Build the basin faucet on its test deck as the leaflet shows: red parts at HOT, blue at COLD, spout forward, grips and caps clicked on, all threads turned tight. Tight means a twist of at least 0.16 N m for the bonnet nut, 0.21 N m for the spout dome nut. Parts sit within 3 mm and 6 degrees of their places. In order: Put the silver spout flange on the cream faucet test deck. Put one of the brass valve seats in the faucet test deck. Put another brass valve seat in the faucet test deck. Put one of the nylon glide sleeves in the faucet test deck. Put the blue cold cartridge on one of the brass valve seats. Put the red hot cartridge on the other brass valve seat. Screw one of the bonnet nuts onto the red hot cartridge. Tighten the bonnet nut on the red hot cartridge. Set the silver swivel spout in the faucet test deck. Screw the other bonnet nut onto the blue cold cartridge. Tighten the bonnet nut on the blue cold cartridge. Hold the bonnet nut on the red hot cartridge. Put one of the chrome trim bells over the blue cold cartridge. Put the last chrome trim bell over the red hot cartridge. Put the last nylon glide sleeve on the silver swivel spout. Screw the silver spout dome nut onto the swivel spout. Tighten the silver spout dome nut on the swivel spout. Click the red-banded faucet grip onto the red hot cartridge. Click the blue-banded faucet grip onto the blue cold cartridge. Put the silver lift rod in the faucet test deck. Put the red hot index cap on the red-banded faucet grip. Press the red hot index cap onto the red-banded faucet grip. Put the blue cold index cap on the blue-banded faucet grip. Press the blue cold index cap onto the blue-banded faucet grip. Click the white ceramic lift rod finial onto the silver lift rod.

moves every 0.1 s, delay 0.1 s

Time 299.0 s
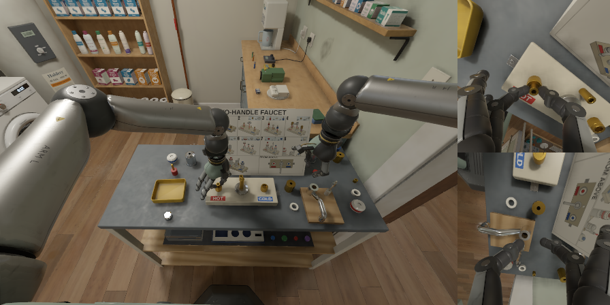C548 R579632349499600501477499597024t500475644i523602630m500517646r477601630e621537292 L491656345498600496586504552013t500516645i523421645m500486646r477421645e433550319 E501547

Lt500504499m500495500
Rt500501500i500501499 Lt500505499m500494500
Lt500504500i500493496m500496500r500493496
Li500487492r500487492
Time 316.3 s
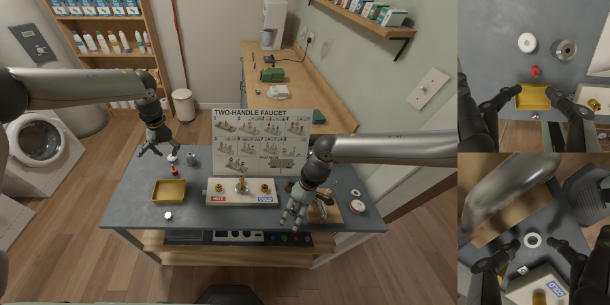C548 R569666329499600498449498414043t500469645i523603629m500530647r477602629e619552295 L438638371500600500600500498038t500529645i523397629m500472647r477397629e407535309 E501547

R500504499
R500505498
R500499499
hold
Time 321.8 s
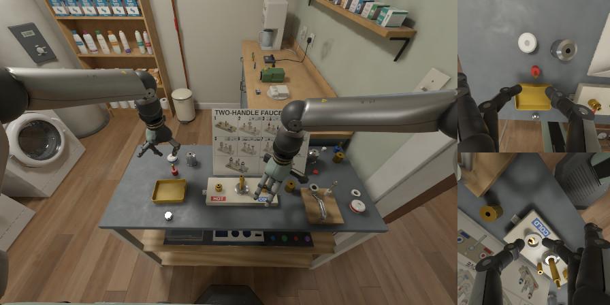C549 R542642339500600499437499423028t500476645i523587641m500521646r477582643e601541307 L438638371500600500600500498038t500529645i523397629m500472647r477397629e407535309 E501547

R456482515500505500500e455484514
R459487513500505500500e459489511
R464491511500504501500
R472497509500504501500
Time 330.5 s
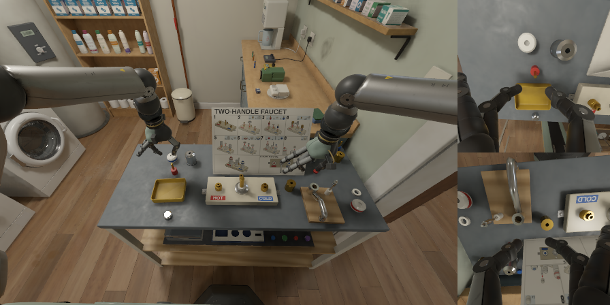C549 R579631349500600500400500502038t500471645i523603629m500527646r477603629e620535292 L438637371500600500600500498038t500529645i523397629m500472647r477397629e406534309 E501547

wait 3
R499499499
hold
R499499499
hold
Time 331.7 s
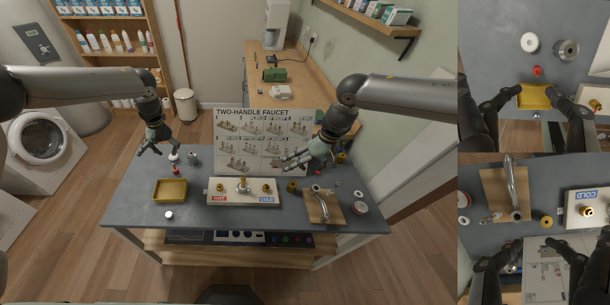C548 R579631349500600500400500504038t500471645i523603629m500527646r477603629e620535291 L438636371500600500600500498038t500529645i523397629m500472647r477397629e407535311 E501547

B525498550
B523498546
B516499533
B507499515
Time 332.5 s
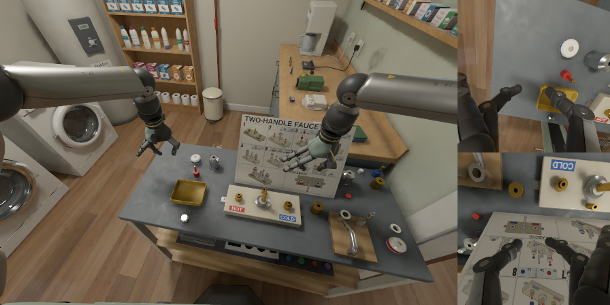C548 R579630349500600500400500504038t500471645i523603629m500527646r477603629e620535293 L438636371500600500600500498038t500529645i523397629m500472647r477397629e406534310 E501547

hold
hold
hold
hold
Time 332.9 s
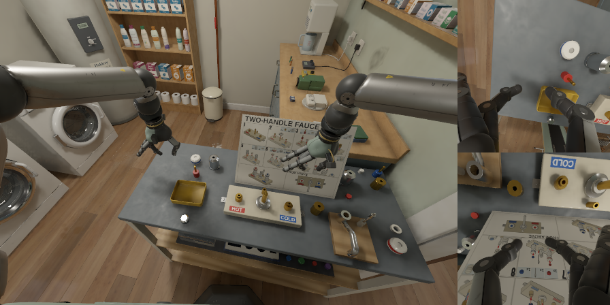C549 R579631349500600500400500504038t500471645i523603629m500527646r477603629e620535292 L438637370500600500600500498038t500529645i523397629m500472647r477397629e407534309 E501547

hold
E497502
E480512
E455528
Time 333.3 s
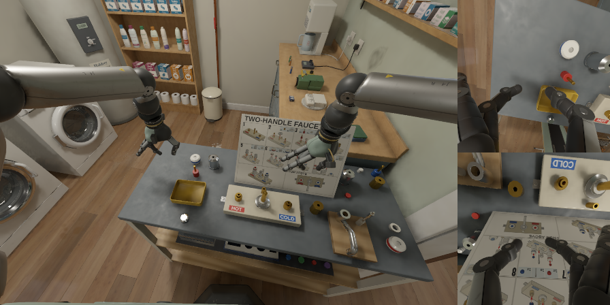C549 R578630350500600500400500503038t500471645i523603629m500527646r477603629e619535293 L437637370500600500600500499038t500529645i523397629m500472647r477397629e406534308 E501548

E436540
E437540
E457527
hold
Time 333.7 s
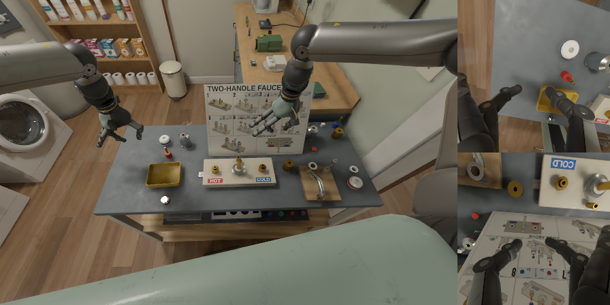C557 R547627366500600500402500479038t500471645i523603629m500527646r477603629e601532321 L405634353500600500597500523038t500529645i523397629m500472647r477397629e389531285 E487556

hold
hold
hold
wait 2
R508498499502501501500t500501500m500499500
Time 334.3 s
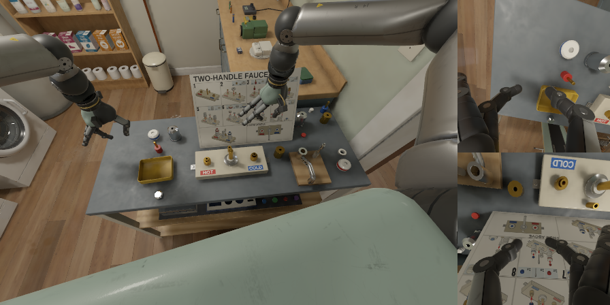C559 R541627369500600500403500475038t500471645i523603629m500527646r477603629e596531326 L399633348500600500596500527038t500529645i523397629m500472647r477397629e387531280 E484558

R517497500504502501500t500504499i500498502m500496499r500499501
R527495501504503501500t500501500i500499500m500499500r500500499
R536494502504503501500t500503500i500499501m500497500r500499500
R546493503505502502500t500499500i500500499m500501501r500501499
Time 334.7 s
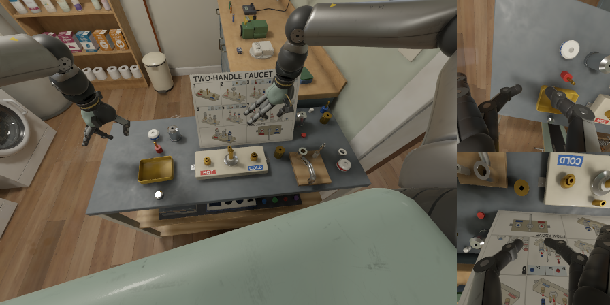C559 R547626369499600504403500477034t500473645i523602629m500525646r477602630e603532322 L399633348500600500596500527038t500529645i523397629m500472647r477397629e387531280 E484558

R552492504505503502500i500503497r500504496
R554493506505503501500i500503497r500504496e533505472
R553493508505503501500e528504473
R552494511506503501500i500504496r500504496
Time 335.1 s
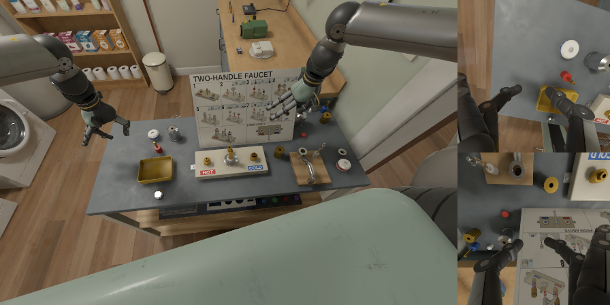C559 R568623372496599511402499481035t500473645i523600631m500525647r477600631e619534310 L399633348500600500596500527038t500529645i523397629m500472647r477397629e387531280 E484558

R552496514506503501500r500504496
R550498518505503501500r500504496
R549499523506504501500
R545502527506504500500
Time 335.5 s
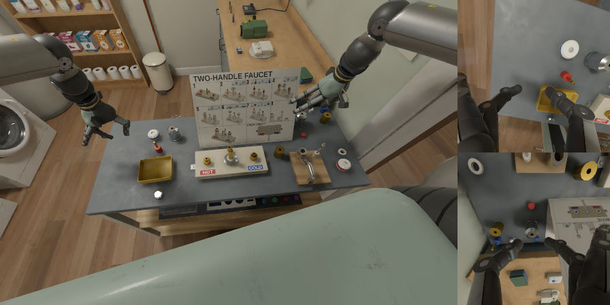C559 R591621379494598519401497485035t500472645i523600631m500525647r477600632e628538300 L399633348500600500596500527038t500529645i523397629m500472647r477397629e387531281 E484558

R542504531506503500500
R537506536506503500500
R533508540506503500500
R528513541506503500500
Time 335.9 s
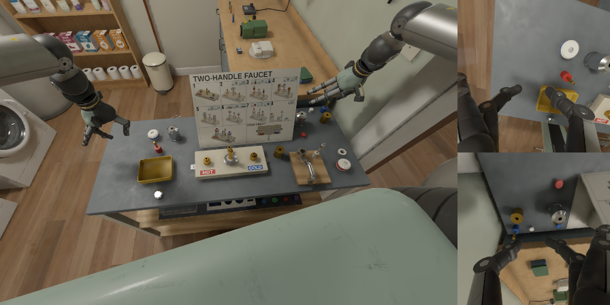C559 R610624392495596528401497490035t500472645i523600631m500525647r477599632e628540301 L399633349500600500596500527038t500529645i523397629m500472647r477397629e387531281 E484558

R524518539505503500500
R518524531505502500500
R511528521505502500500
R506528511
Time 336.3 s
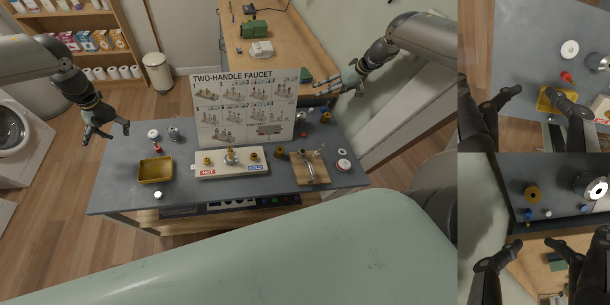C559 R621632409495594534400497494035t500472645i523600631m500525647r477599632e619544311 L399633348500600500596500527038t500529645i523397629m500472647r477397629e387531280 E484558

R501524505502501500500
R499517501
R498511499
R498505499
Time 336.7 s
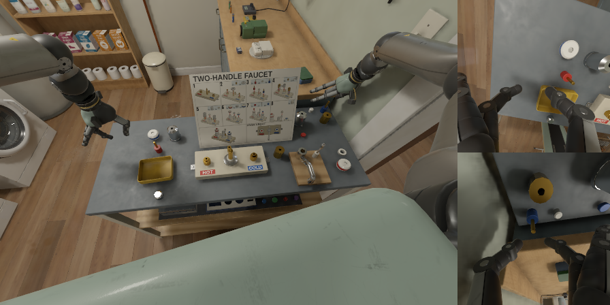C559 R623643413496593537400497495035t500472645i523600631m500525647r477599632e616550315 L399633348500600500596500527038t500529645i523397629m500472647r477397629e387531280 E484558

R499501498
hold
hold
hold
hold
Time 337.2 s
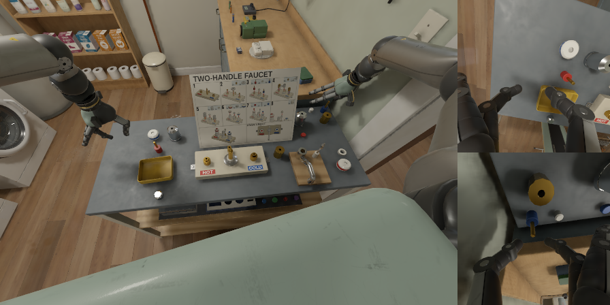C559 R623644413496593537400497495035t500472645i523600631m500525647r477599632e616550315 L399633348500600500596500527038t500529645i523397629m500472647r477397629e387531280 E484558

hold
R499497499
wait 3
R498505497
R498513497
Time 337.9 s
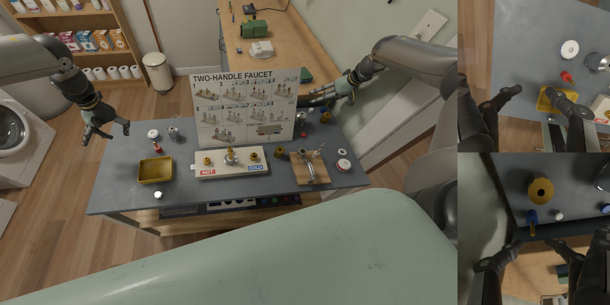C559 R623644413496593537400497495035t500472645i523600631m500525647r477599632e616550315 L399633348500600500596500527038t500529645i523397629m500472647r477397629e387531280 E484558

R498520498501500501500
R499524498
R499524498
R499520499
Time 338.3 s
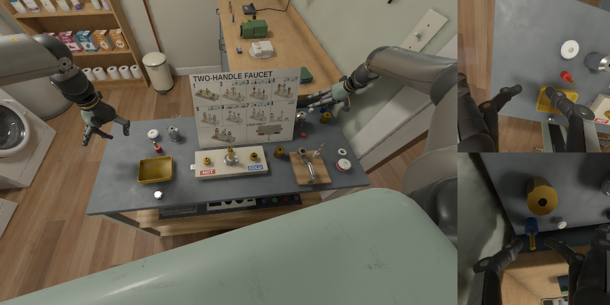C559 R623652413495593537400496496035t500472645i523600631m500525647r477599632e614555316 L399633348500600500596500527038t500529645i523397629m500472647r477397629e387531280 E484558

R499514498
R499507498
R499502498
hold
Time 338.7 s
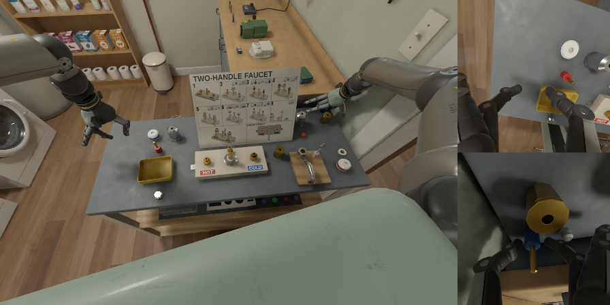C559 R623659413495593538400496495035t500472645i523600631m500525647r477599632e612559317 L399633348500600500596500527038t500529645i523397629m500472647r477397629e387531280 E484558

hold
Rt500501500i500502498m500498500r500503497
Rt500505500m500495500
hold
Rm500495500
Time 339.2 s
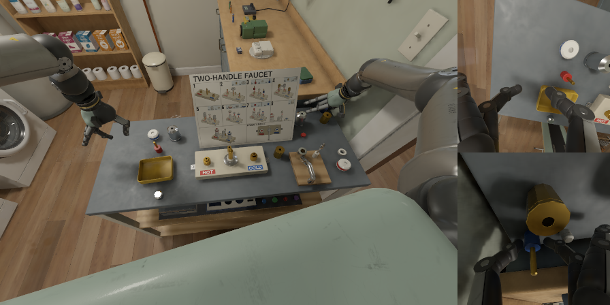C559 R623660413495592538400496495031t500474645i523600632m500523647r477599633e612559317 L399633348500600500596500527038t500529645i523397629m500472647r477397629e387531280 E484558

Rt500504500i500503497m500495500
Rt500504500
Rt500502500m500496499
Rt500505498i500501499m500490496r500502498
Rt500509497i500498502m500484494r500498501
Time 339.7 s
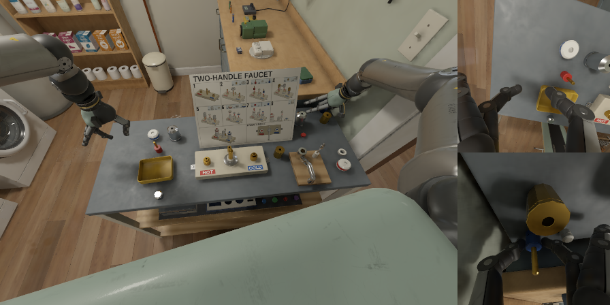C559 R623660413495592538400496495024t500478645i523599633m500519647r477598633e612559317 L399633348500600500596500527038t500529645i523397629m500472647r477397629e387531280 E484558

Rt500510496i500495504m500484494r500495504
Rt500511496i500494504r500495504
Ri500494504r500496502
Ri500494504r500498502
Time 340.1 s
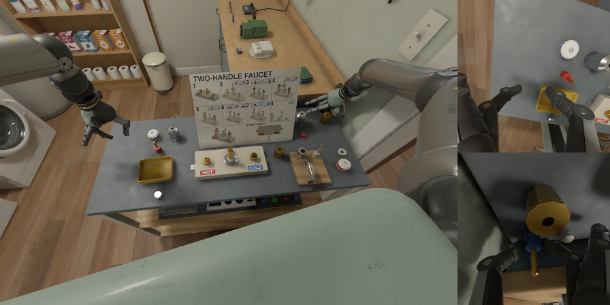C559 R623660413495592538400496495022t500478644i523593637m500518646r477592638e612559317 L399633348500600500596500527038t500529645i523397629m500472647r477397629e387531280 E484558

Ri500493504
Ri500493504r500494503
R499497499
R499490499i500494503r500495503
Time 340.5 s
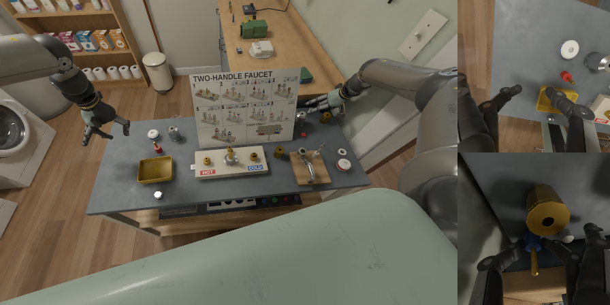C559 R623660413495592538400496495022t500478644i523585642m500518646r477587641e612559317 L399633348500600500596500527038t500529645i523397629m500472647r477397629e387531280 E484558

R499481498r500495503
R499471497
R497462496i500496502r500497501e508479494
R495455492500502500500e512474490
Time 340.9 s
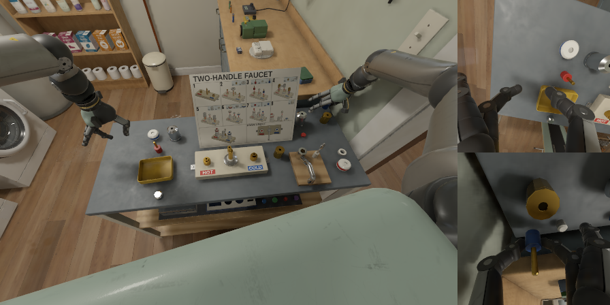C559 R623651412495592538400496495022t500478644i523581644m500518646r477581644e615555315 L399633348500600500596500527038t500529645i523397629m500472647r477397629e387531280 E484558

R492450488500504500500
R486452481499506500500r500497501
R481458475499508500500
R476471466500509500500
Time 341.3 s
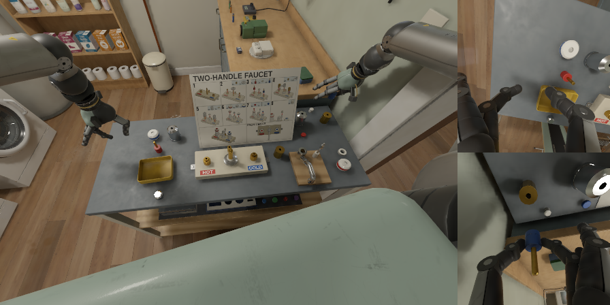C559 R618631407497592538400496502022t500478644i523578645m500518646r477579644e623545308 L399633348500600500596500527038t500529645i523397629m500472647r477397629e387530280 E484558

R471482460500510500500
R469490458499510500500
R467493457499511500500
R466494457500511500500
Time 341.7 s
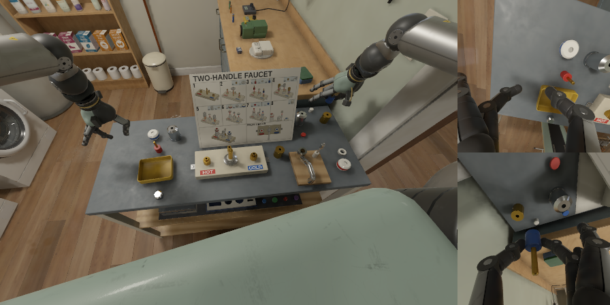C559 R606624390503592538402496517022t500478644i523578645m500518646r477578645e631544297 L399632348500600500596500527038t500529645i523397629m500472647r477397629e387530281 E484558

R466495457500512500500
R465496458499512500500e498494502
R464498460499512500500
R461499462499512500500
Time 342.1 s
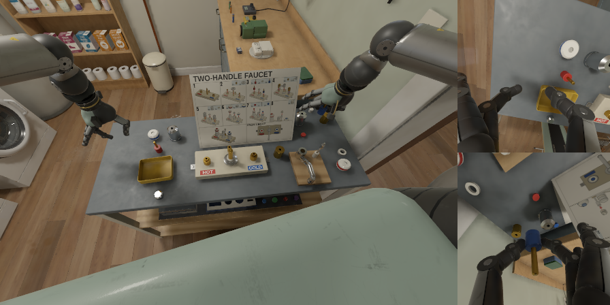C559 R592623372510592537406496534022t500478644i523578645m500518646r477578645e634545293 L399633349500600500596500527038t500529645i523397629m500472647r477397629e387531281 E484558

R459501465499513500500
R457503468499513500500e475483534
R455504470499512500500e465474540
R453505472500512500500e453466544
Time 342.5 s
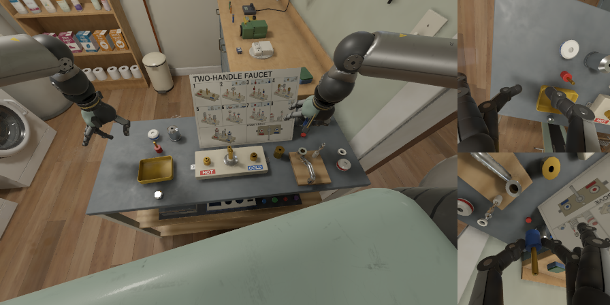C559 R574624358517592534414496551022t500478644i523578645m500518646r477578645e627540302 L399633349500600500596500527038t500529645i523397629m500472647r477397629e387531281 E484558

R453507475500512500500e442462544
R453508479499512500500e434468541
R451509482499512501500e429476536
R451512485500511501500e426484530
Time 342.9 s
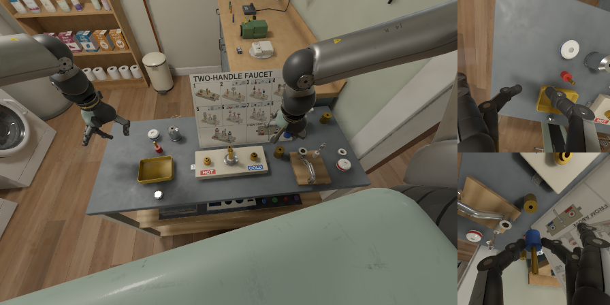C559 R554627348523592531424497565022t500478644i523578645m500518646r477578645e604525321 L399633348500600500596500527038t500529645i523397629m500472647r477397629e387531281 E484558

R453515487500510500500e431497525
R459517489499510500500e443510519
R466519491500509501500e455516514
R478519495500507501500e469517509
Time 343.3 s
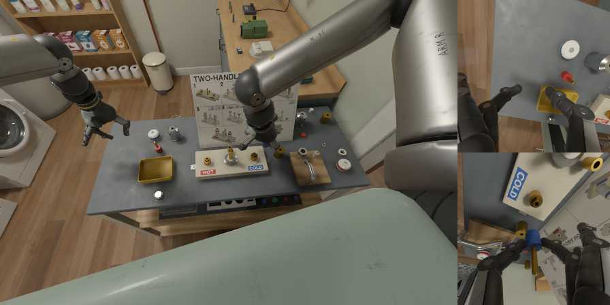C559 R535635344527592527435497576022t500479644i523578645m500518646r477578645e575523332 L399633348500600500596500527038t500529645i523397629m500472647r477397629e388531280 E484558

R486519496500506501500e477515506
R494514497e489513504
R498510498e494509502
Re498505501
